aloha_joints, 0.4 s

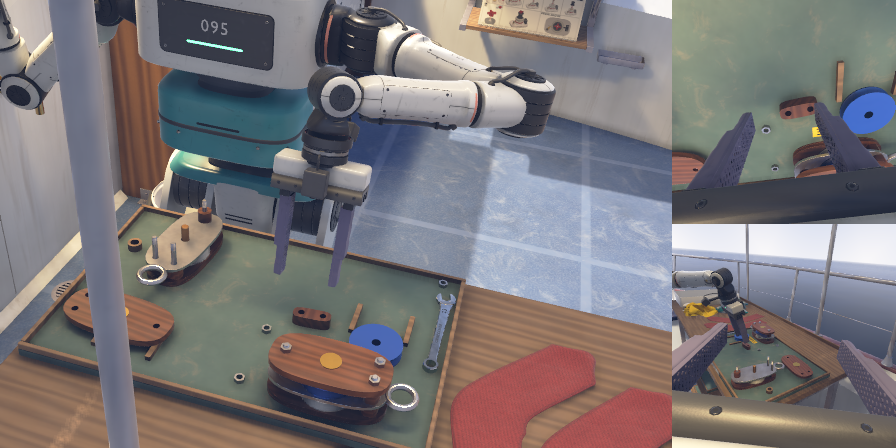R joints -4 40 80 138 -45 89 -5, 252 -279 332, 60 80 -7, 79 -60 -7, 128. L joints 92 63 -82 122 -98 89 -121, 448 264 83, 28 0 -96, 0 100 0, 70. Torso joints 296. Base. Camera 1278 471 770, -80 -17 -58, -26 96 8
[1.602, 1.106, -1.428, 2.134, -1.711, 1.558, -2.119, 0.54, -0.067, 0.704, 1.389, 2.401, -0.784, 1.549, -0.094, 1.00, 0.296, 0.000, 0.000, 0.000]

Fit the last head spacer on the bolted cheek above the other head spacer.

[1.590, 1.127, -1.432, 2.102, -1.745, 1.552, -2.095, 0.54, -0.067, 0.704, 1.389, 2.401, -0.785, 1.549, -0.094, 1.00, 0.296, 0.000, 0.000, 0.000]
